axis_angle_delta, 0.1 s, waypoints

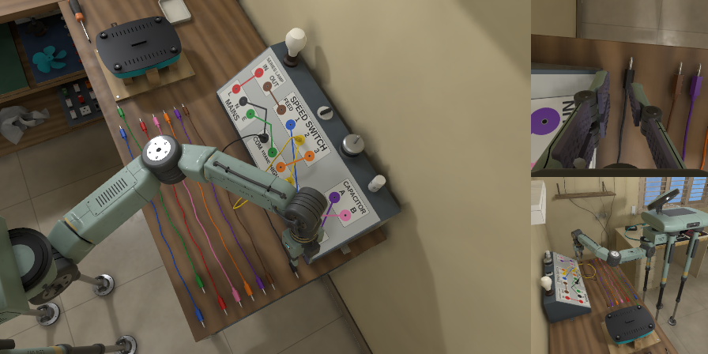R 775 -227 77, 1 -24 -97, -100 -7 0, 21. Base. Camera 531 -303 1008, 26 31 -91, 88 -46 10

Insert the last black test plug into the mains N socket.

position: -0.2 0.0 -0.5; rotation: 0.00 0.00 -1.00 2.5
base: 0.0 0.0 0.0
